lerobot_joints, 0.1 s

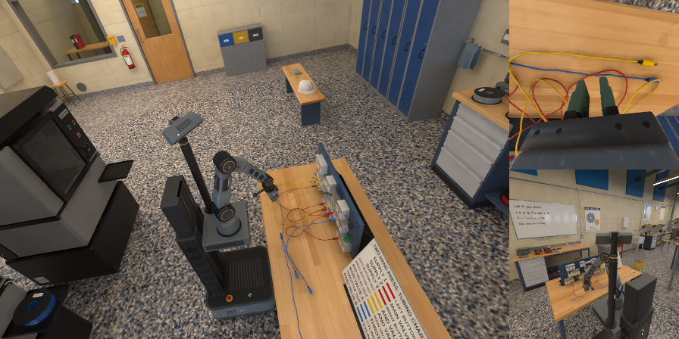R joints -27 10 136 -3 24 11, 363 148 89, 15 5 -99, -31 95 0, 20. Torso joints 470. Base. Camera 323 -980 1327, -3 76 -65, 98 -9 -15
{"j1.pos": -26.7, "j2.pos": 10.3, "j3.pos": 136.2, "j4.pos": -3.0, "j5.pos": 24.3, "j6.pos": 11.2, "grip.pos": 22, "t1.pos": 470.1, "forward.pos": 0.0, "left.pos": 0.0, "turn_left.pos": 0.0}

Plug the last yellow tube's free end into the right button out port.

{"j1.pos": -28.5, "j2.pos": 10.8, "j3.pos": 136.5, "j4.pos": -0.3, "j5.pos": 21.2, "j6.pos": 1.7, "grip.pos": 22, "t1.pos": 470.1, "forward.pos": 0.0, "left.pos": 0.0, "turn_left.pos": 0.0}
